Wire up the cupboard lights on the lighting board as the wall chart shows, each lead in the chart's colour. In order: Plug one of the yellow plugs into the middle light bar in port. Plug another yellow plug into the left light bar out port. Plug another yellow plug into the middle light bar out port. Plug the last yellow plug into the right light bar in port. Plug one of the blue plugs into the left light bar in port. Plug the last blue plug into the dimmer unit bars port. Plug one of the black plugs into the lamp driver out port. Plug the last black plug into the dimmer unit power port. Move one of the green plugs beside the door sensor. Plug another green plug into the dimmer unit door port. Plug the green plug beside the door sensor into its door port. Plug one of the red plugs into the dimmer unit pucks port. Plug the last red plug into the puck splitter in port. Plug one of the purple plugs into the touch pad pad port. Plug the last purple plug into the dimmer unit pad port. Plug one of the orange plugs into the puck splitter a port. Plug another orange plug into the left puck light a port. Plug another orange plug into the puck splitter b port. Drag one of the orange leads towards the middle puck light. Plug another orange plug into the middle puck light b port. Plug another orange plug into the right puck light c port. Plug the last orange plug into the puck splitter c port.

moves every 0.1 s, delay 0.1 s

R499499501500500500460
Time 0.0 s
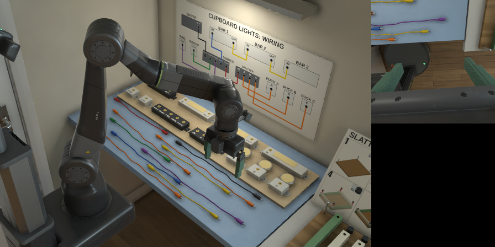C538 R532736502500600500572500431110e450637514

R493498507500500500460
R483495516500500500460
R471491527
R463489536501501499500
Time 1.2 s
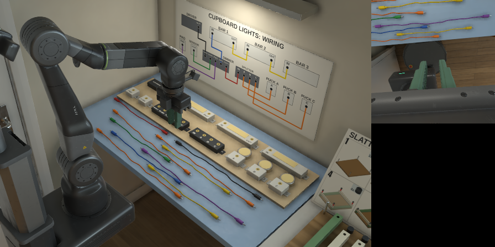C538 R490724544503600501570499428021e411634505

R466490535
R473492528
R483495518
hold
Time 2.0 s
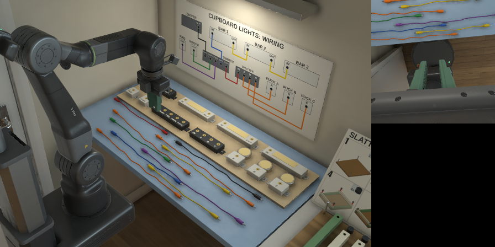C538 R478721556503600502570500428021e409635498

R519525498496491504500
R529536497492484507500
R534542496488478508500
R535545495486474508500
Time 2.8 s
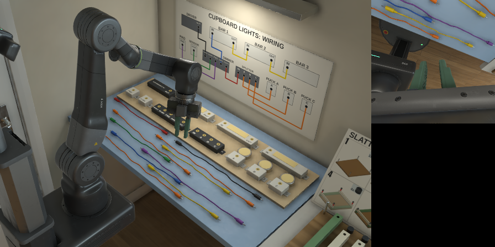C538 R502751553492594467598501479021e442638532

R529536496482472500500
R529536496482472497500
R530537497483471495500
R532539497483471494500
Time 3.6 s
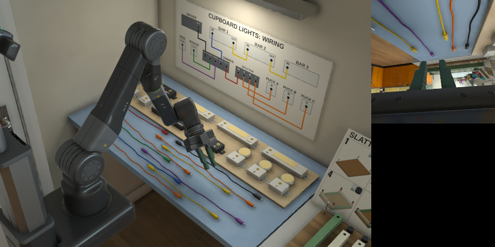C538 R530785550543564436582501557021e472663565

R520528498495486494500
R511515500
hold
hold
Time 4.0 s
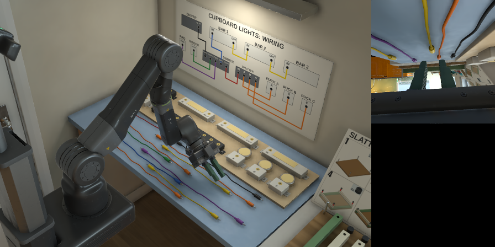C538 R538796549557556440572501569021e484676569

hold
hold
hold
R499498499
hold
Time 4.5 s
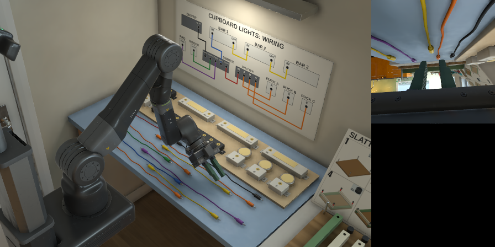C538 R538796549557556440572500569021e484676569

hold
hold
R505506492500499500500
R511513485
R513516483
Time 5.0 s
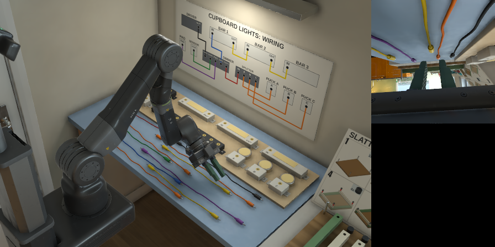C538 R539797547558556441571500570021e488678567

R511516485
R507514490
R504512495
R501506498
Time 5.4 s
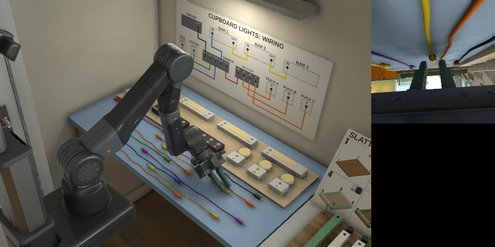C538 R543803542558556441571500570021e494682565

hold
R499501499500499500479
R499501499
hold
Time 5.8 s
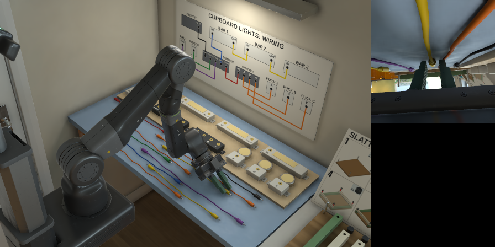C538 R544805542559556441571499570021e495684565

hold
hold
hold
hold
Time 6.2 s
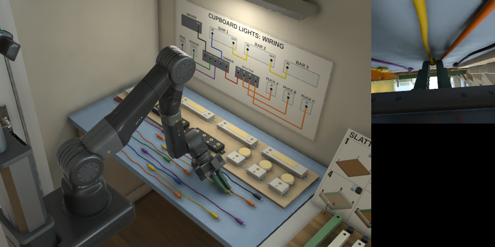C538 R544805542559556442571499571012e495684565

hold
hold
R497489502500501501500
R496476507501502502500
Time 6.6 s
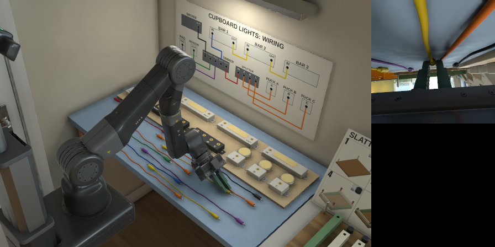C538 R544804542559556441571499571012e494682565

R495466516506506506500
R493463524512510511500
R490466533519514515500
R488472539523517517500
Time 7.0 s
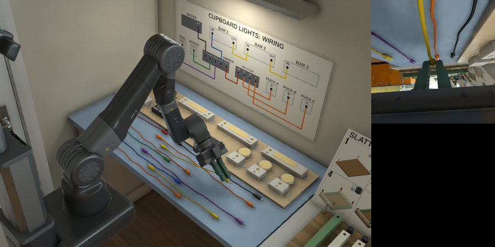C538 R542792548549566443576500565012e484670563

R488479540526518516500
R489483538528519515500
R492483535529519513500
R495483534529518512500
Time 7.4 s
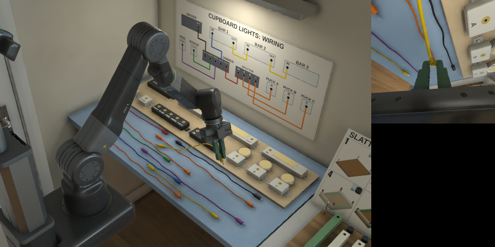C538 R538783565518592464591499542012e474660558

R499485533530518510500
R504489533530518507500
R507493535531518505500
R508497538531519503500
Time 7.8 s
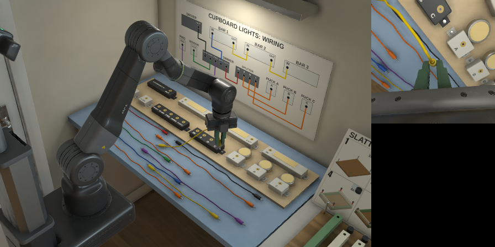C538 R538776581499599510599499513012e474656549

R508499543531519501500
R508501548530517499500
R510502556521512498500
R511504562511507499500
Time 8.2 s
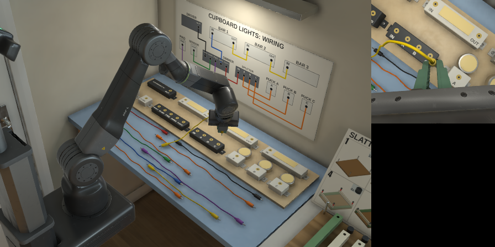C538 R541776598505588547599500490012e477657548

R509507564504503500500
R509510561
R507517550
R505524536
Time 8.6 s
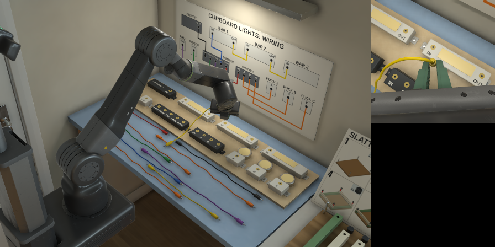C538 R546779625509583555599500484012e480666560

R503526519
R501523507
R499513500
R499504499
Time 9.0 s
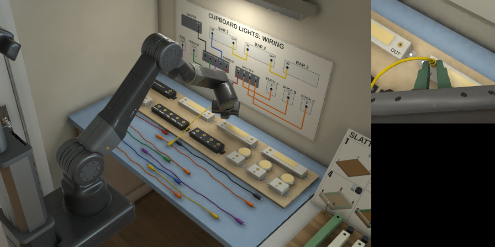C538 R548789636509583555599500484012e484675569

R499500499
hold
hold
hold
R499501499
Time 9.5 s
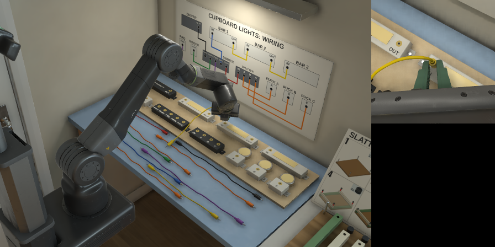C538 R547790636509583555599500484012e484676569

R500502499499500500500
R500503500
R499503500
R499504499
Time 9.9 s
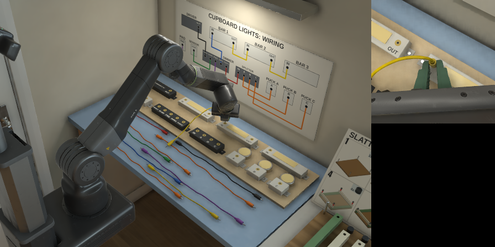C538 R548791636509583555599500484012e485676570

R499504499
R499505500
R499506500
R499508499
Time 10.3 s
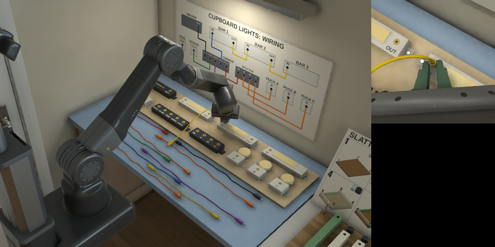C538 R548793636509583555599500484012e485677570

R499510499
R499509499
R499511499
hold
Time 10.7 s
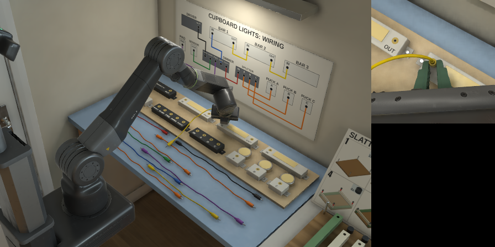C538 R548795636509583556599500484012e486678570

R499507500
hold
hold
R499503499
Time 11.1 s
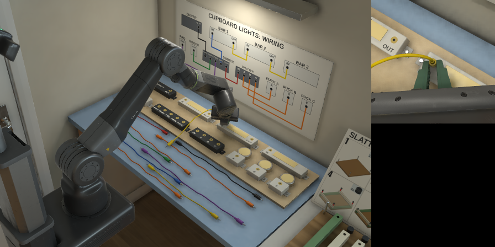C538 R548796636509583556599500484012e486679571

R499500499498500500512
R499499499
hold
hold
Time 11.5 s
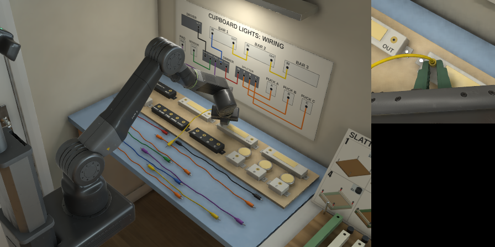C538 R548796636509583554599500484020e486679571

R499497498500500500500
R497486490
R496476479
R493475461
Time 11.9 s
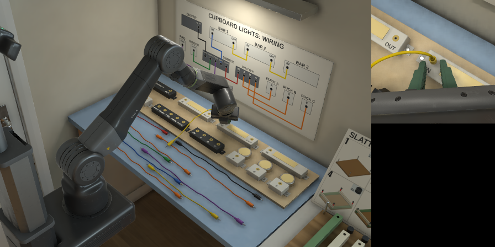C538 R547791632509583554599500484024e484674567

R491481447
R490485440
R489488438
R487491436497501501500
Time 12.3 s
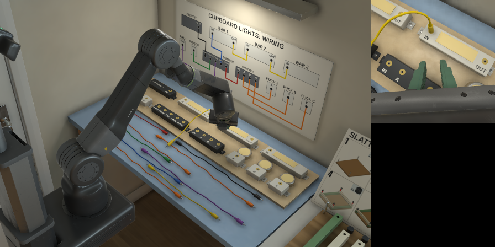C538 R543784610509583555599500483024e482665556

R485492436492503502500
R477494438484505503500
R469497446477508505497
R460503476473509507500
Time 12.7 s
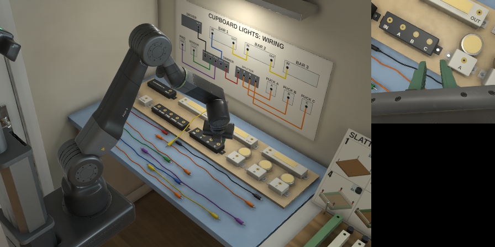C538 R533781581508593536597500476024e473653544

R454509508471510508500
R452513528470511510500
R453512536470511511500
R456512540470511512500
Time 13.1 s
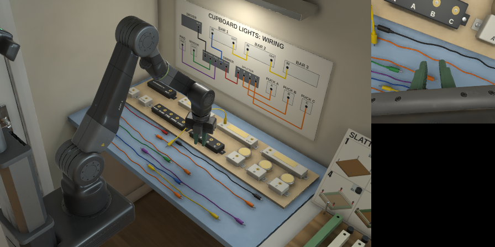C538 R516785587498600498593501463021e466654556

R458512543472511513500
R463514545475510513500
R469516546479509513500
R477516541484507511500
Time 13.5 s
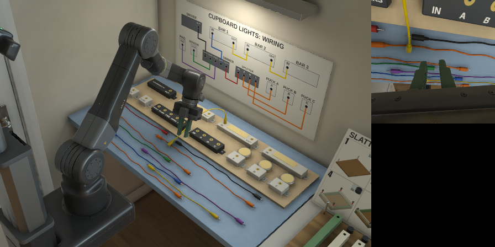C538 R500791606478590461586499449021e465670580

R486514532490504508500
R493509518496502504500
R497503506499501502500
hold
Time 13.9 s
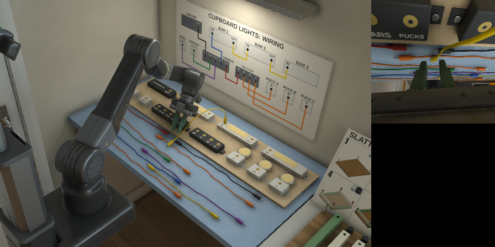C538 R494796618468581451583499444021e466687594

hold
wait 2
R500500499
R501500499
hold
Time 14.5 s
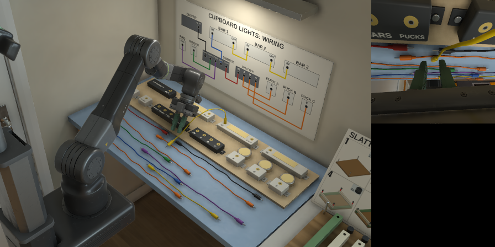C538 R494796618467581451583500444021e466688594

hold
hold
R497501494500507500500
R494503488501514500500
R493505484501518499500
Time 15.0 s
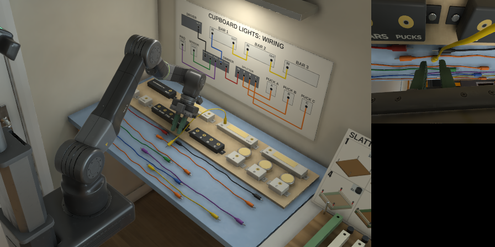C538 R494797617464581453579500438021e467688594

R492506484501518499500
R491511486500514500500
R491515488500508500500
R492515492500504500500
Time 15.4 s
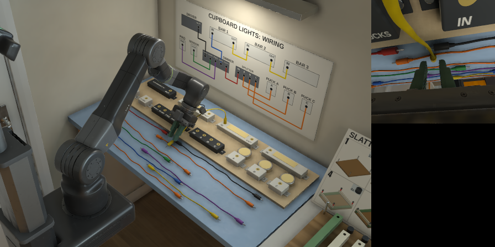C538 R490801610455581463563500422021e470684589

R494511495500501500479
R497506497
hold
hold
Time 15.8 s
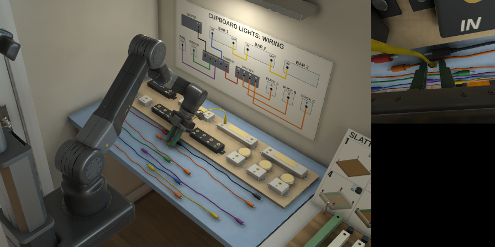C538 R488805609455581464562499421021e470686590

hold
hold
hold
R499499499
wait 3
R499488503
R497477508
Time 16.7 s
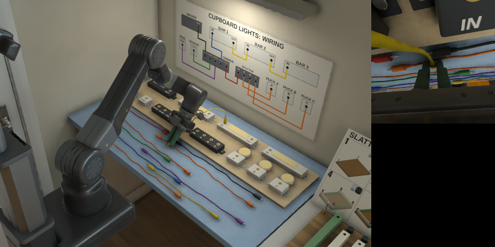C538 R488805609455581464562499421012e470686590

R493468515501501499500
R488465523502503499500
R482467536503505497500
R477473546504508494500
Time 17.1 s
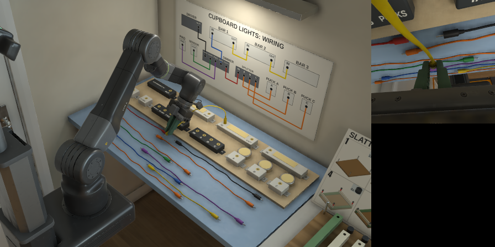C538 R485793615455583466560500420012e465679588

R475476551506511490500
R480477552509512486500
R501480544511513480500
R523484534512513475500
